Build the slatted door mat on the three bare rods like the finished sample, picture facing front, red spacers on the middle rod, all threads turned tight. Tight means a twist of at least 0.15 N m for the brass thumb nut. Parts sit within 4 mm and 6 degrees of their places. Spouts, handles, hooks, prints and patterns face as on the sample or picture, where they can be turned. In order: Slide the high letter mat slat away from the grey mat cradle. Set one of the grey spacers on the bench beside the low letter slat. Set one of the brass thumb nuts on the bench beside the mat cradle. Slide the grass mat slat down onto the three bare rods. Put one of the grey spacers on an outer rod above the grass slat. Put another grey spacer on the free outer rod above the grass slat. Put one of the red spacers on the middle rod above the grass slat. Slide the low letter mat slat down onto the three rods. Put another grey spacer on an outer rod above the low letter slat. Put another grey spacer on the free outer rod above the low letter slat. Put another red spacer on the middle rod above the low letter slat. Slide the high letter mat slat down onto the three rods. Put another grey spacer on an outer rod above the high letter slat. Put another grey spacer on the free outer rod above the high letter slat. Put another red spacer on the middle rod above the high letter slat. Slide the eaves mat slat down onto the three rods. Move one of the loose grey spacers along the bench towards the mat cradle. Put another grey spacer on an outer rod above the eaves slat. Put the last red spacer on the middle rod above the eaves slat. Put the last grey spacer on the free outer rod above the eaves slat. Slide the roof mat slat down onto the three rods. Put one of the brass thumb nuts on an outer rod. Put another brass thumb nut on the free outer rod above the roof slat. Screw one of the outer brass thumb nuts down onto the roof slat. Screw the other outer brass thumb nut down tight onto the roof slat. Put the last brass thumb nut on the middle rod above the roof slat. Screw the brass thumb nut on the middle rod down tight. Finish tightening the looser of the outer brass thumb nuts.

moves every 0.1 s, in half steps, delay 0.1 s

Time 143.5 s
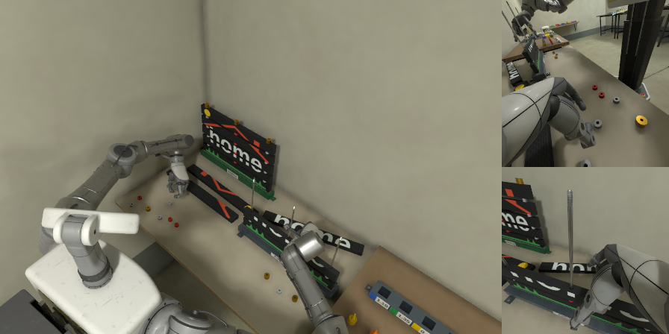C543 R552775454465588533568499574074t509490633i517612634m507547581r489544571e562737329 L424804532469591474436500577015t516472622i518427624m507453581r490457571e388724498

hold
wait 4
R490498482500492500500t501503501i500496501 L494506493
R479498464500484500500t501507501i500492501 L492516492
R468496442500476500500t502510501i500489501 L487526489
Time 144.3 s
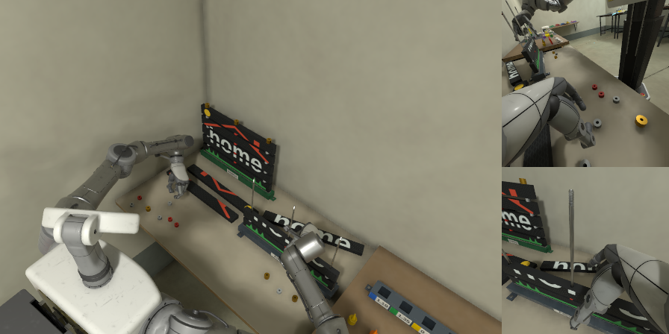C543 R551775450464588531564499577068t509493634i517607635m507547581r489544571e562735325 L424806531469591474436500577015t516472622i518427624m507453581r490457571e387725498

R461498427500468500500t502510500i500490500 L484532485
R457504420500462502500t502509500i500490499 L484536483
R462512423498460502500t502509497i500490495 L487534487
R475530436498462502500t502510494i499490492 L490526490
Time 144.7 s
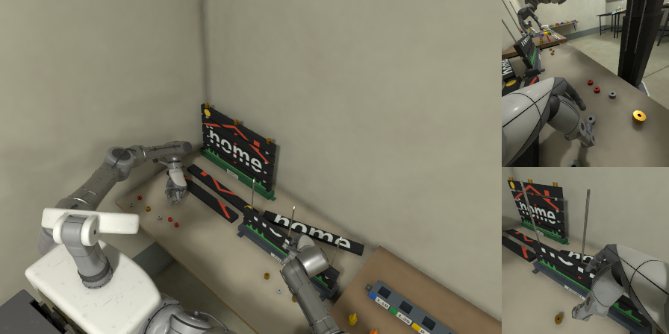C543 R542776435457588521543499590048t511506634i517593634m507547581r489544571e561725312 L421813529469591474436500577015t516472622i518427624m507453581r490457571e385729498

R490552449498462502500t503510491i500490489 L490520492t500498500i500502500
R505574460499460504500t502510491i500491493 L494512493t501495500i500505500
R514584470498460502500t502510494i501491497 Li500505500
R515584476500464502500t502509497i501490499 L497500497t501495500i501505500
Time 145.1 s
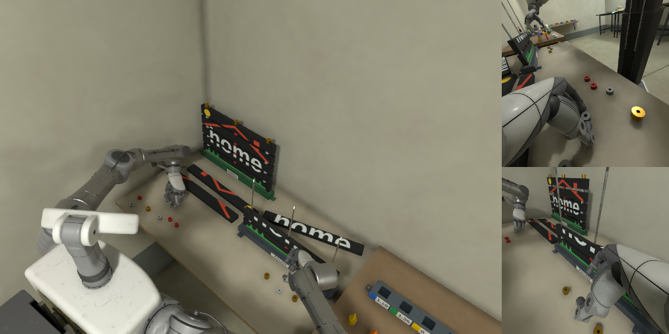C543 R543790425452587508516500599028t514519623i517580624m507547580r489544571e561723311 L420816528469591474436500577010t517468622i518431624m507453581r490457571e384731497

R514578478500466502500t501507499i500494500 Lt501495500i501505500
R508558482500474500500i501496500 Lt501495500i501505500
R503538487500482500500t500504500i500499500 L495500497t500499500i500501500
R501516494t499497501 Lt500497499i500504498m500500498r500500498
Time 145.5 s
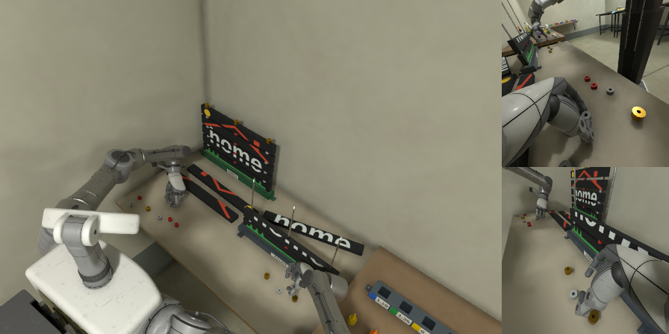C543 R545804421450586499497500600018t516526622i518573624m507547580r489544571e561732314 L420816528469591474436500577005t517465623i519434624m507453581r490457571e384731498

R500504498t499499499i500496498m500500498r500500499 L495502497t500496498i500505497m500500496r500500497
Rt500502500i500499500m500501500r500500501 Lt500495499i500506498r500500497
Rt500504499i500498500m500501500r500499500 Lt500495499m500500497r500500497
Rt500506499i500497499m500500498r500500498 Lt500495499m500500497r500500497
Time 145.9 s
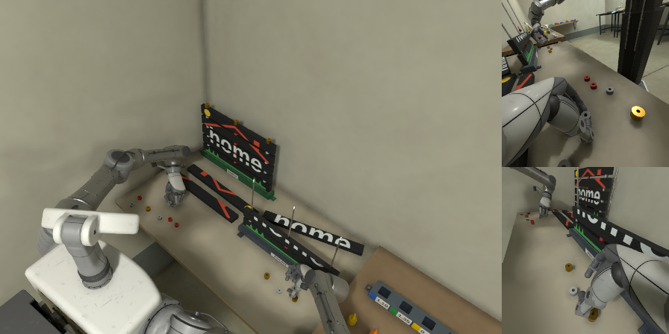C543 R545804421450586498496500600017t516527622i518572623m507547580r489543571e561733315 L420816528469591474436500577005t517465622i518435623m507453577r490457568e384731497

Rt500502500i500501500m500500501r500501500
Rr500500501 Lt500495499m500500497r500500497
Rm500500502
R498500498 L497498497t500495499m500500497r500499498
R494506499e502500510 L497490497
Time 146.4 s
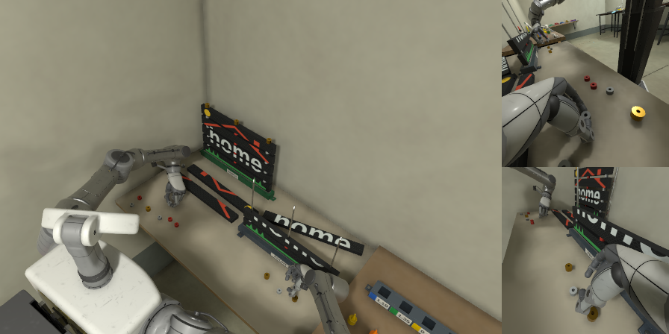C543 R545805421450586498496500600015t516529622i518573623m507547580r489543572e561733315 L420816528469591474436500577005t517465622i518435624m507453572r490457564e384731497

R487514499500498498500 L499478496500498500500m500499497r499499499e503482503
R484524500 L507460494502492502500t500497499i501503499m500499499r499498499
R479532499 L519446492505484503500t500497499m500500501r500499500
R477534497 L531438485506474507500t500497499m500500502r500500501
